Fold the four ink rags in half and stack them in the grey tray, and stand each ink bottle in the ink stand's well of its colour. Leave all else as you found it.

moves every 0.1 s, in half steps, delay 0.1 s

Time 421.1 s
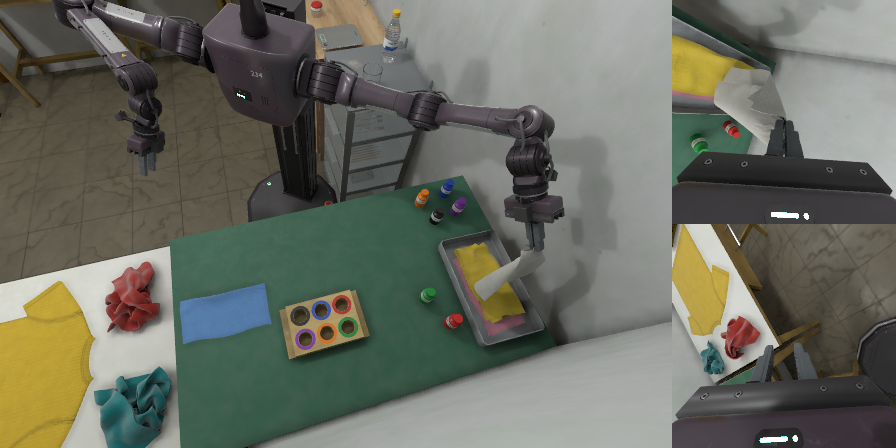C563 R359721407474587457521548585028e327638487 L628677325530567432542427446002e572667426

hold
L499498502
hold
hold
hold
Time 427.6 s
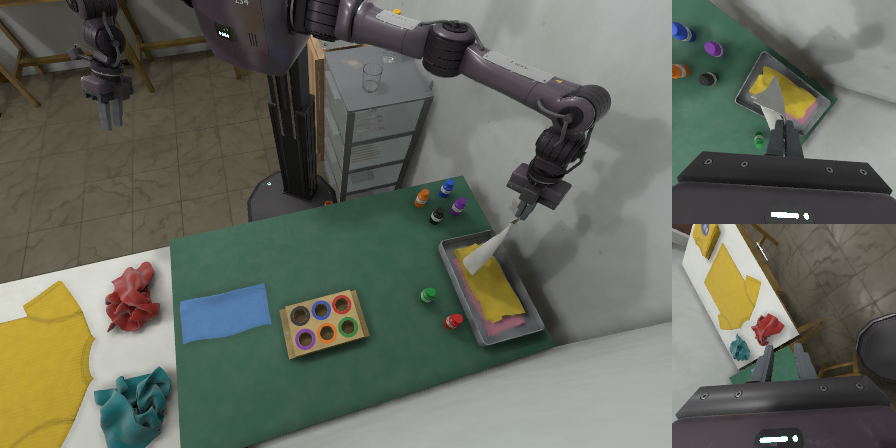C563 R359671407474586457521548585028e327588487 L623676347512597481568478430002e566612414

hold
hold
hold
hold
hold
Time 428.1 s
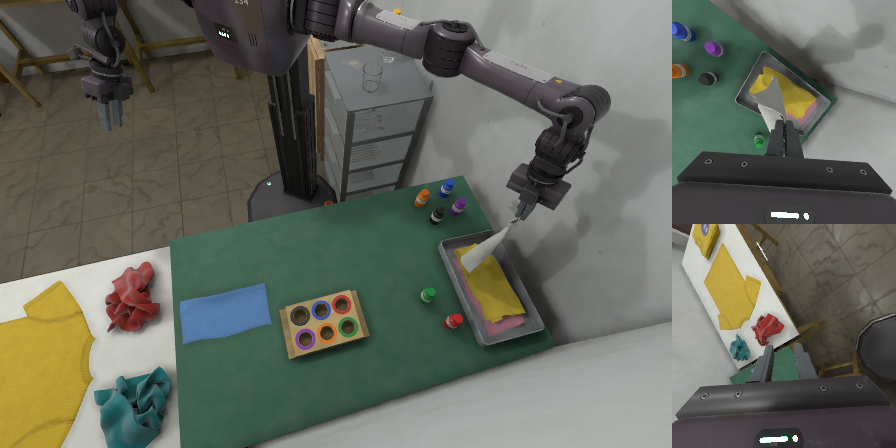C563 R359671407474587457521548585028e327588487 L623676347513597481568478430002e566612414

hold
hold
L495498504
hold
hold
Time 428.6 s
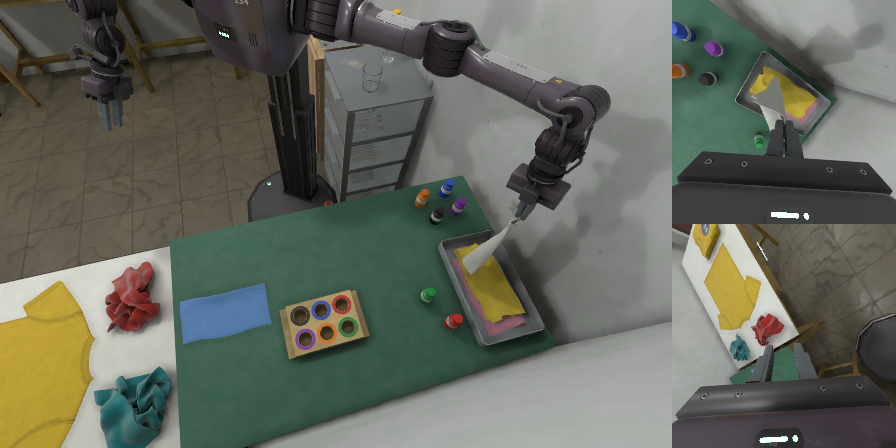C563 R359671407474587457521548585028e327588487 L623676346513597481568478430002e566612414

hold
hold
hold
hold
hold
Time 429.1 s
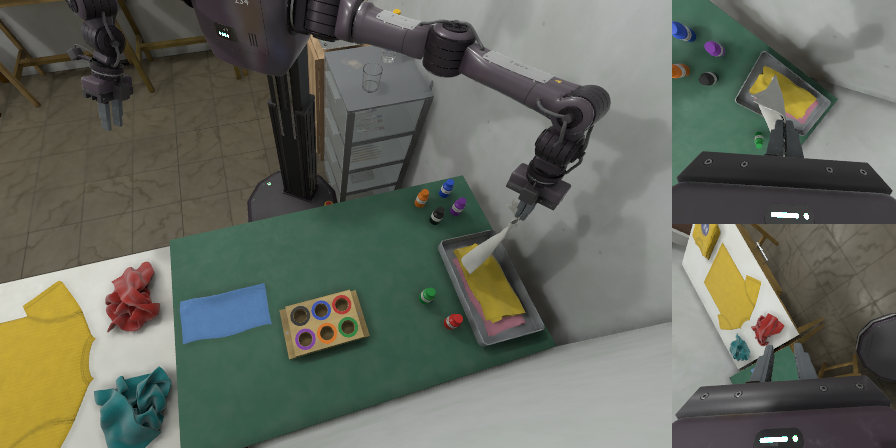C563 R359671407474587457521548585028e327588487 L623676347512597481568478430002e566612414

hold
hold
hold
hold
L497496505499492502500
L497496505498484504500
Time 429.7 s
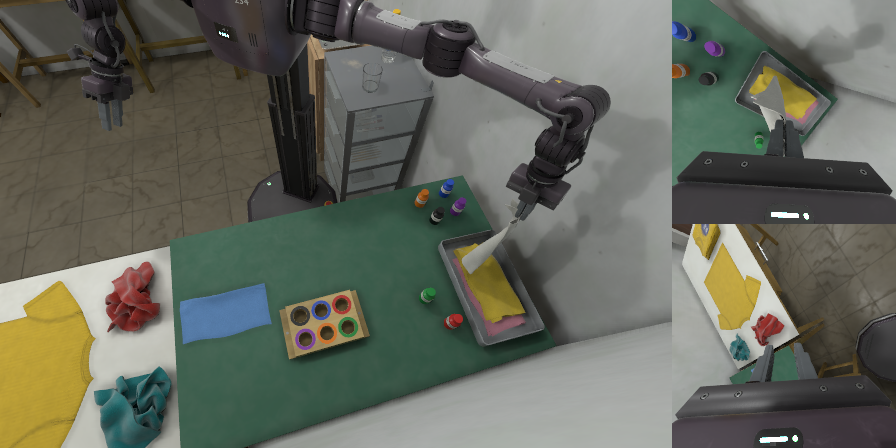C563 R359671407474587457521548585028e327588487 L623676347512597481570478432002e566612414

L495498504495476504500
L495498504495470506500
L497496505494466508500
L498496504495464506500
L498498504495464506500
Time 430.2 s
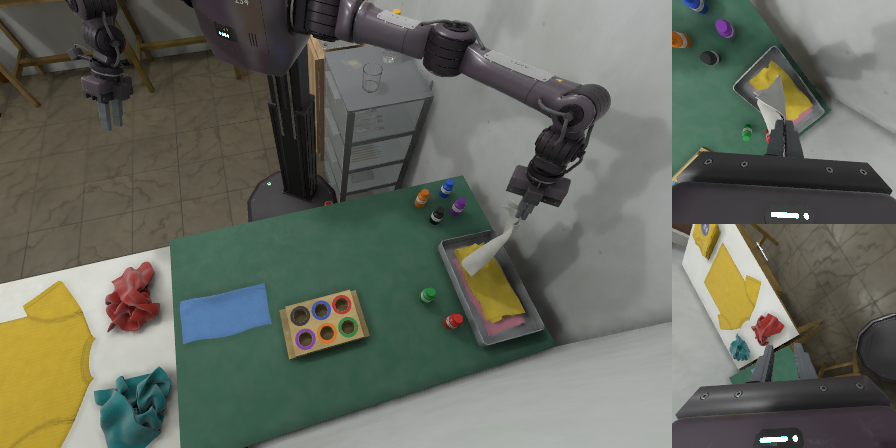C563 R359671407474587457521548585028e327588487 L623676347512597480587480455002e567613415

L495498504495466506500
L495496504495466506500
L498496504494466508500
L498498504494466508500
L498498504495466506500
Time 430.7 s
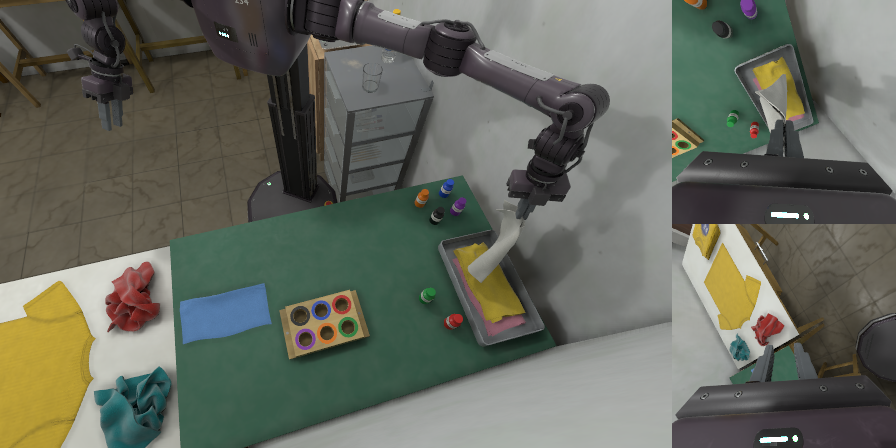C563 R359671407474587457521548585028e327588487 L623676346512597479598485487002e567613416

L497498505496466507500
L497496505496466507500
L498496504495464506500
L498498504495464506500
L498498504495466506500
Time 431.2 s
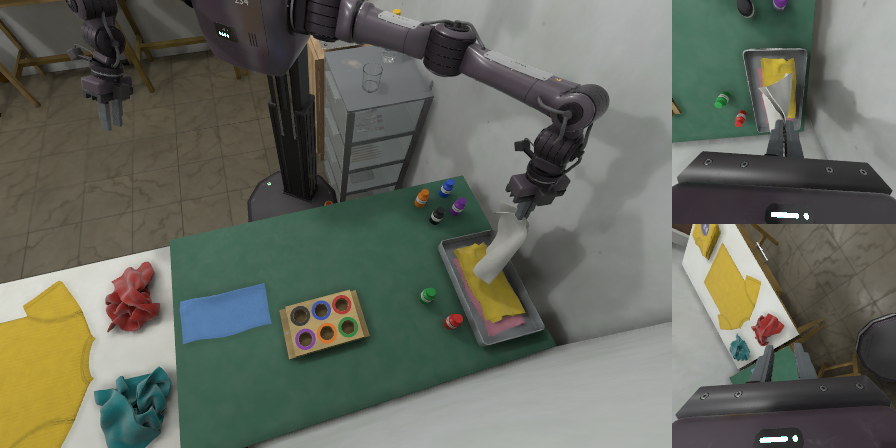C563 R359671407474587457521548585028e327588487 L623676346513597480597491521002e567614417

L496496503495466506500
L497496505495466506500
L498496504495466506500
L498498504494466508500
L496498503494466508500
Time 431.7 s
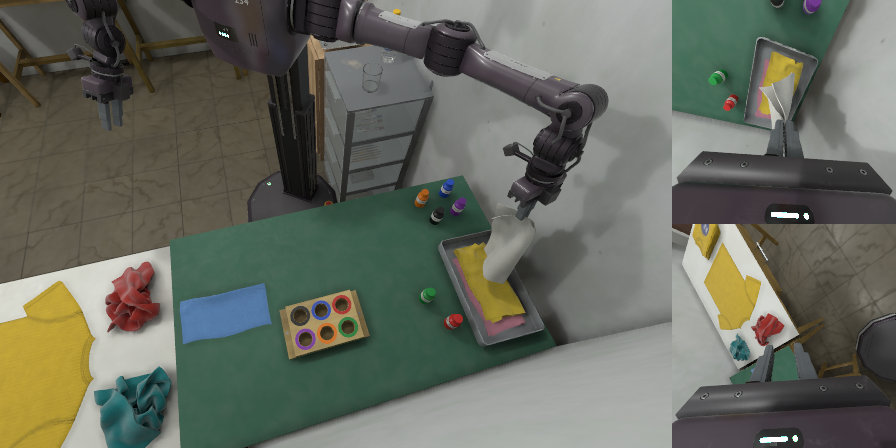C563 R359671407474587457521548585028e327588487 L623676346513597479585499552002e568614417

L498498504495464506500
L498496504495464506500
L497496505494466508500
L497498505494466508500
L498498504495466509500
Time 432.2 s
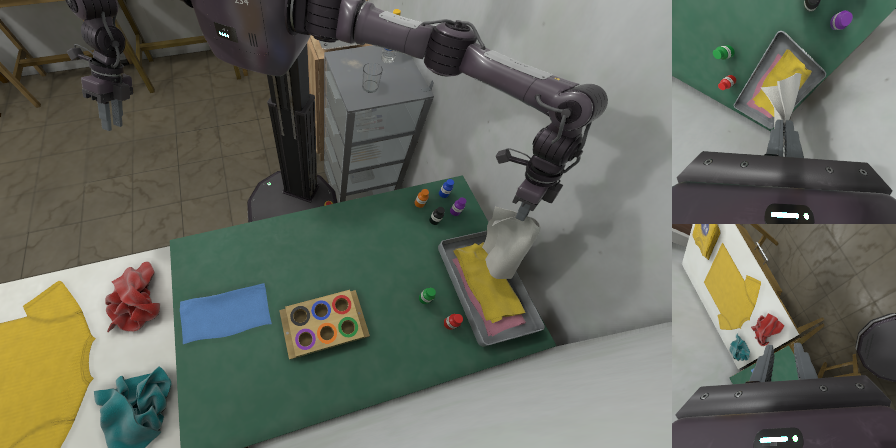C563 R359671407474587457521548585028e327588487 L623676346514597478563508577002e568615418

L496496503496466507500
L496496503495466506500
L498498504495466506500
L498498504494466508500
L498496504494466508500
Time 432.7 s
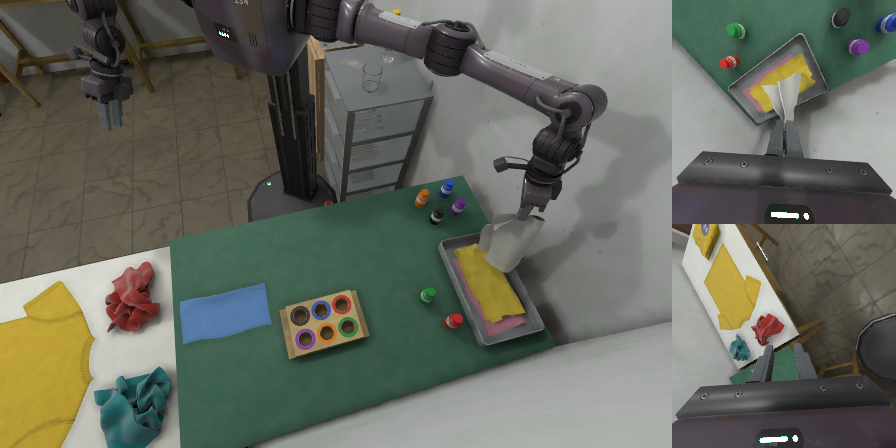C563 R359671407474587457521548585028e327588487 L623676346514597478534516593002e568615418

L498498504494466508500
L498498504495466506500
L498496504496466507500
L498496504495464509500
L496498503494466508500
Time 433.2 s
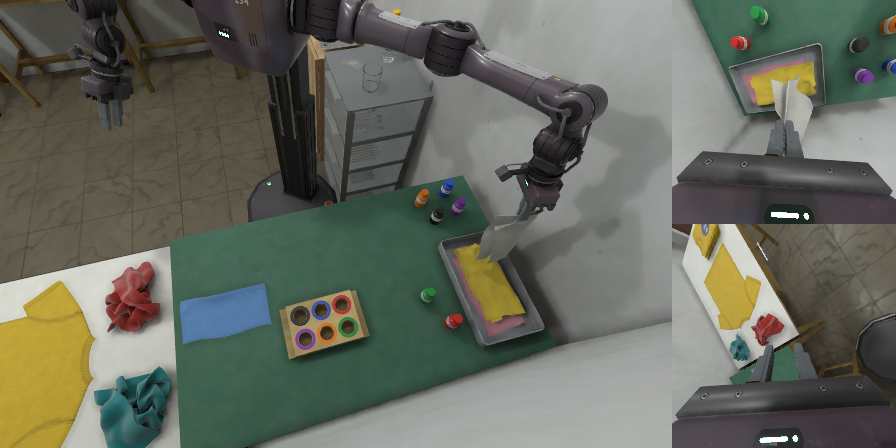C563 R359671407474587457521548585028e327588487 L623676346514597479500522598002e568614417

L496498503495468506500
L497498505495472504500
L497496505496480503500
L500496504498490504500
hold
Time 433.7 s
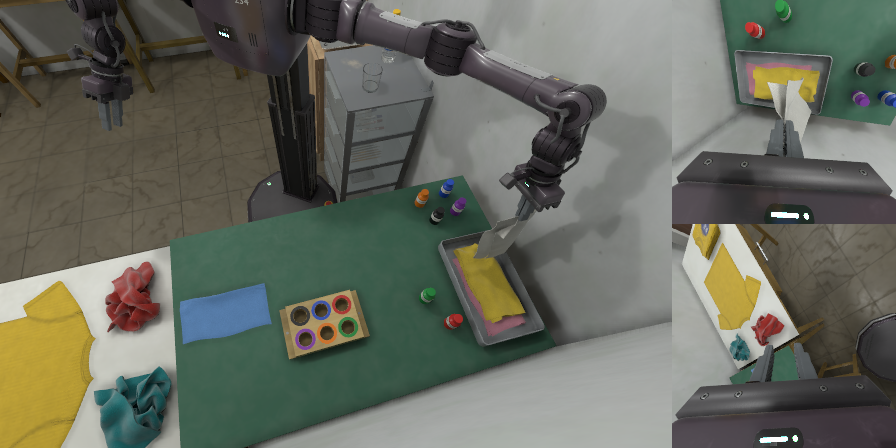C563 R359671408474587457521548585028e327588487 L623676346514597478478524594002e568615418

L496498503
hold
hold
hold
hold
hold
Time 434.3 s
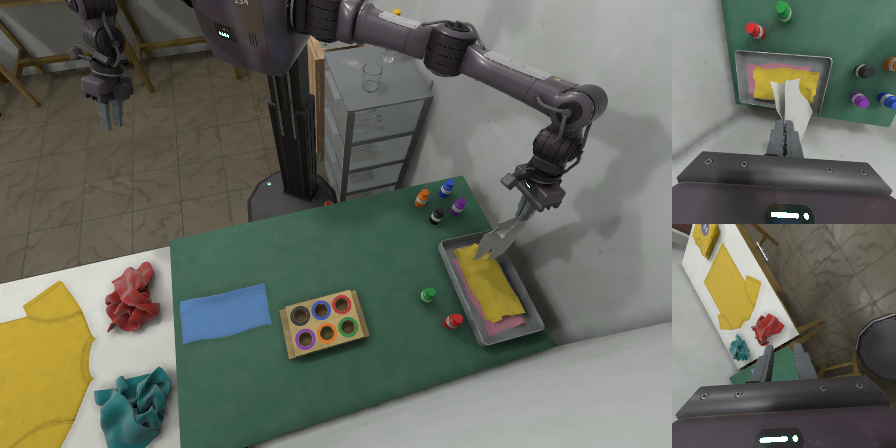C563 R359671407474587457521548585028e327588487 L623676346514597478478524594002e568615418

hold
hold
hold
hold
hold
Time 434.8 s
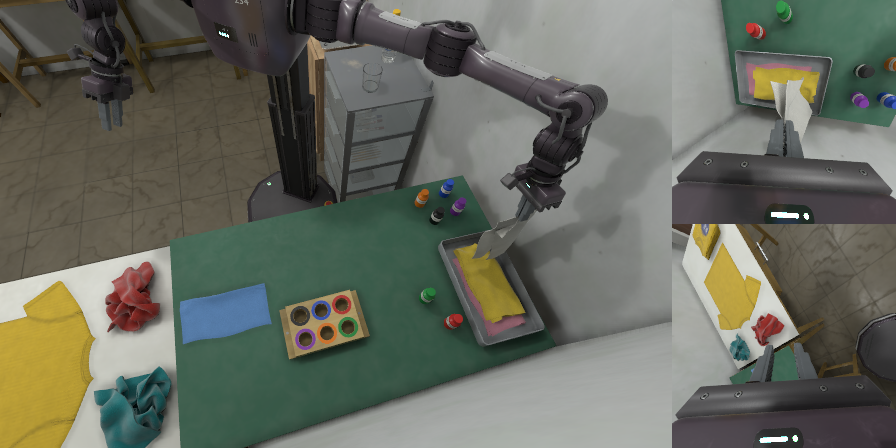C563 R359671407474587457521548585028e327588487 L623676346514597478478524594002e568615418

hold
hold
hold
hold
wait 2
L498498495497500496500
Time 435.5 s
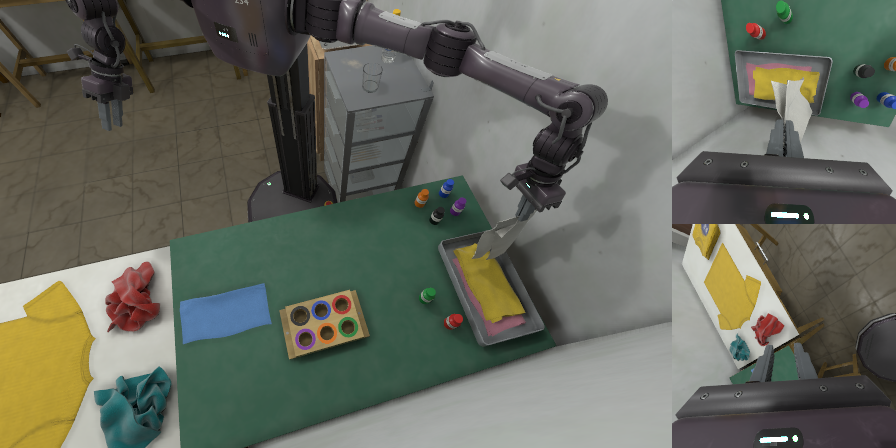C563 R359671407474587457521548585028e327588487 L623676346514597478478524594002e568615418

L499498484494500495500
L501498476490500493500
L503498468487502491500
L503498463487502491500
L503498463487500491500
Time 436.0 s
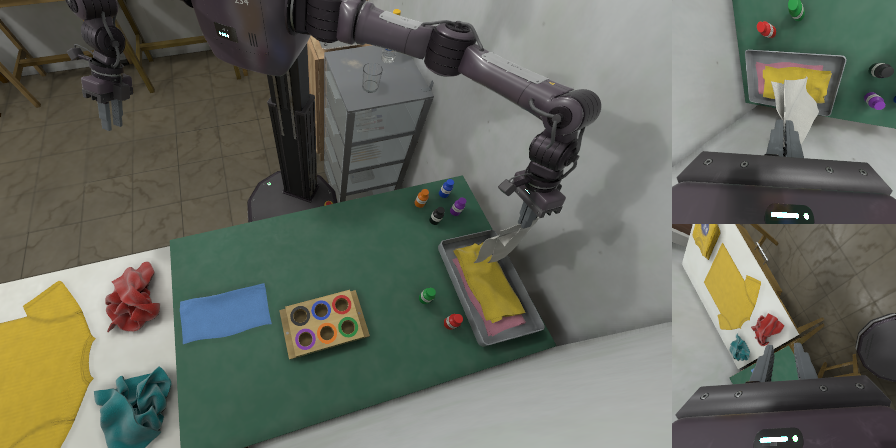C563 R359671407474587457521548585028e327588487 L624676339519594471481533592002e569616420

L503498463485500490500
L503498463485502490500
L503496463487502491500
L503496463487502491500
L503496463485502490500
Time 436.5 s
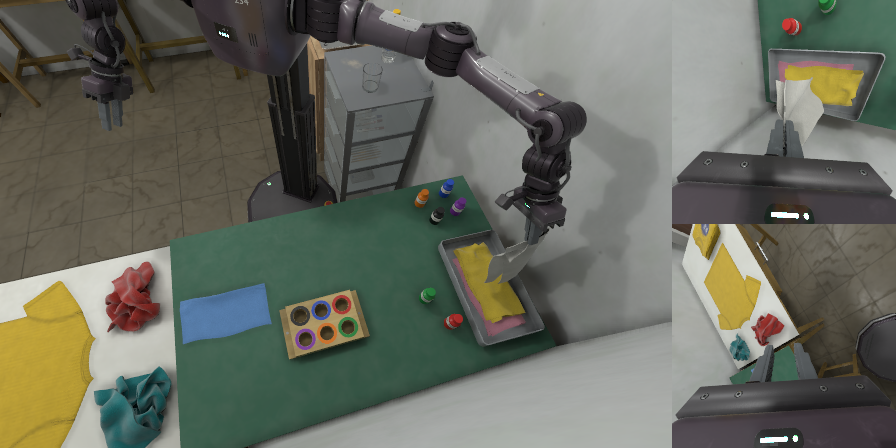C563 R359671407474587457521548585028e327588487 L625677328527587459485545588002e569617420

L503498463485502490500
L503498463487500491500
L502498465487500491500
L504498466485500490500
L504498466485500490500
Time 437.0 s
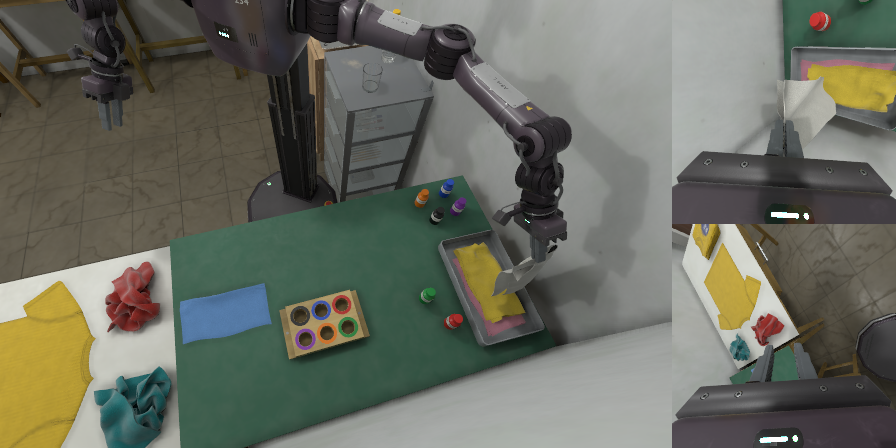C563 R359671407474587457521548585028e327588487 L626677317534579449490557581002e569617419

L503498463487500491500
L503500463487500491500
L502500465485500490500
L502498465485500490500
L502498465485500490500
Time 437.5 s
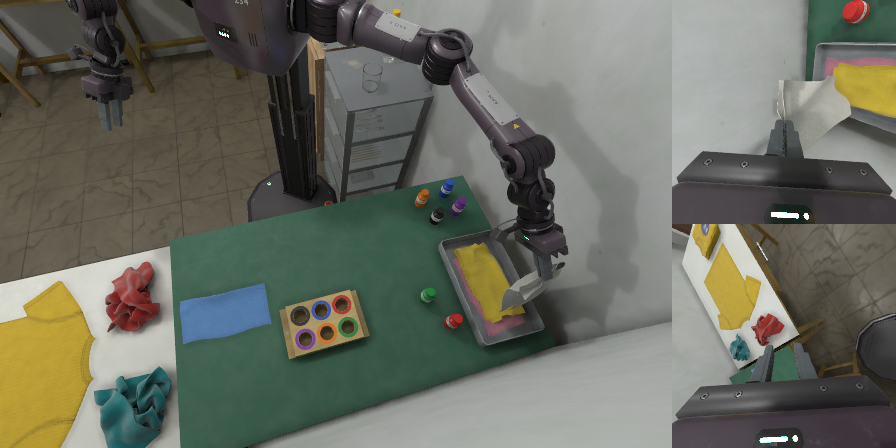C563 R359671407474587457521548585028e327588487 L628678306541568439496568573002e567619415

L504498466487500491500
L502498474489500494500
L500498482491500495500
hold
L499496502
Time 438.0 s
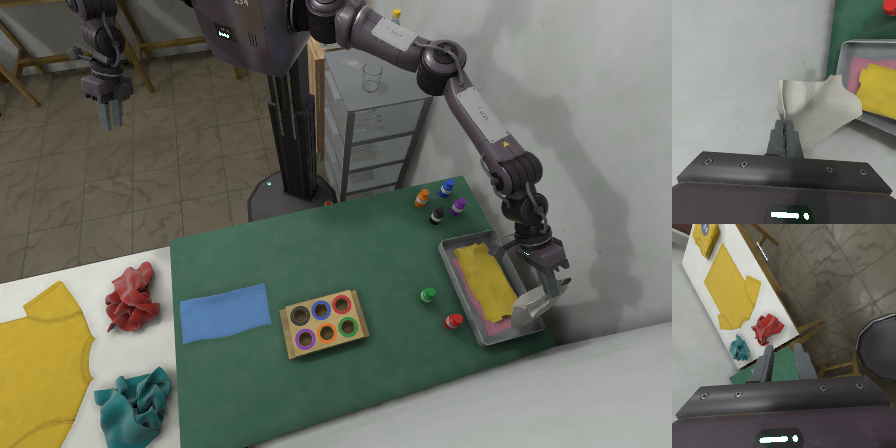C563 R359671407474587457521548585028e327588487 L629678297545559433500575566002e564621411

hold
hold
hold
hold
hold
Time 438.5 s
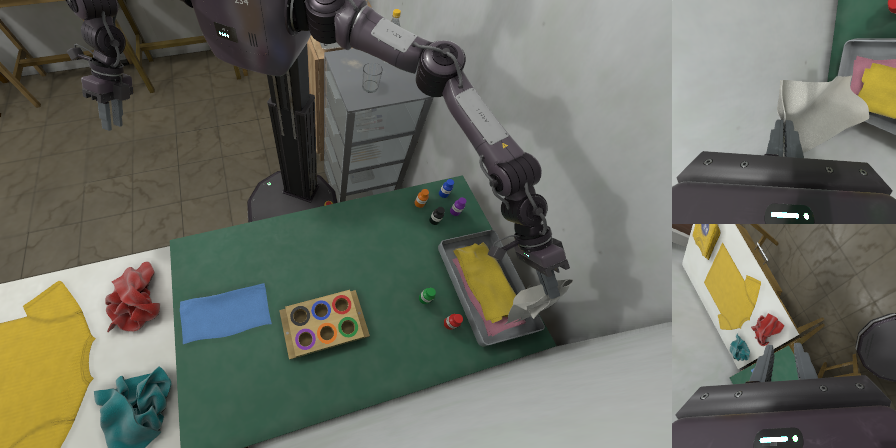C563 R359671407474587457521548585028e327588487 L629678297545559433500575566002e564622411

hold
hold
hold
hold
hold
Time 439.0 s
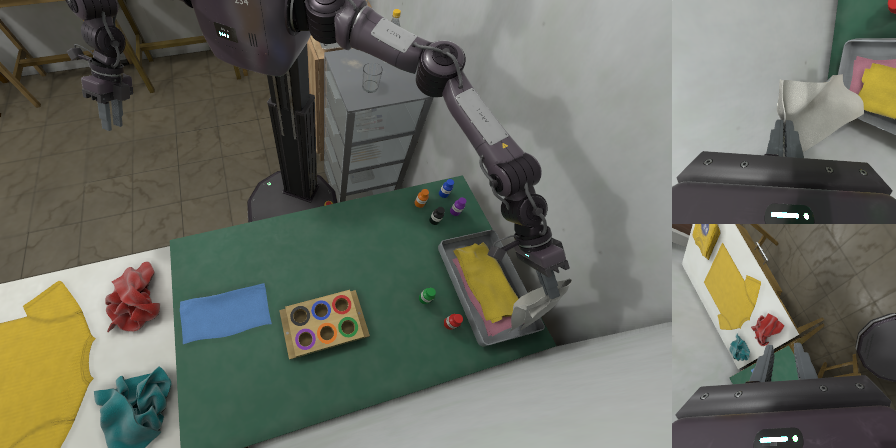C563 R359671407474587457521548585028e327588487 L629678297545559433500575566002e564621411

hold
hold
hold
hold
hold
